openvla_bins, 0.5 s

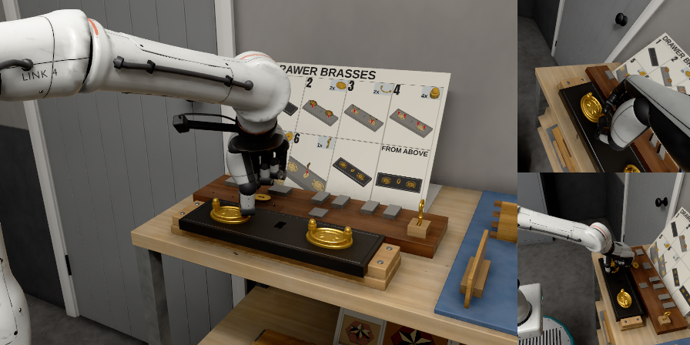R -22 69 944, 3 93 37, -4 -37 93, 0, tips 24 51 155, 26 80 156, 9 63 91, -14 59 82, -31 59 74. Base. Camera 471, -3 -93 -37

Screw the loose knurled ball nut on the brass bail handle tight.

128 128 128 128 128 128 0 117 128 129 138 129 129 128 128 133 128 128 131 127 127 132 128 128 128
